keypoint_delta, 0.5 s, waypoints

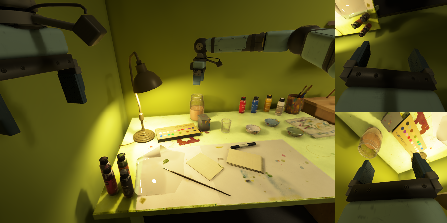R 157 194 834, -6 100 2, -36 -1 -93, 94. L -185 74 208, 0 100 0, -31 0 -95, 94. Camera 487, -3 41 91, 100 6 0

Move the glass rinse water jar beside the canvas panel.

R512559590499500501498501501 L500500500
